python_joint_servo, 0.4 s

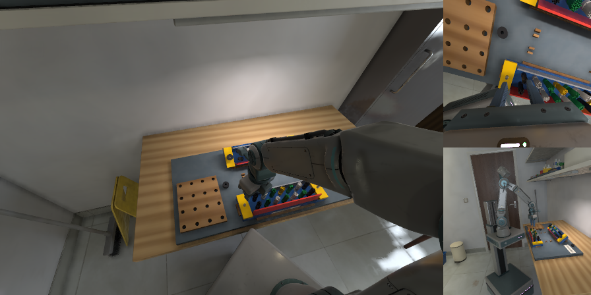R joints -55 5 1 134 0 41 -19, 241 275 124, 0 0 -100, 97 -25 0, 40. Torso joints 484. Base. Head 40 50. Camera -18 199 671, 49 41 -77, 64 -77 0
arm.servo_j([-0.969, 0.095, 0.019, 2.339, -0.002, 0.710, -0.334])
arm.gripper.move(0.040)
torso.move(0.484)
base.move(0.000, 0.000, 0.000)
head.move(0.699, 0.877)

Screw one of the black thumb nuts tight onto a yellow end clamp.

arm.servo_j([-1.013, 0.247, 0.069, 2.203, -0.033, 0.691, -0.864])
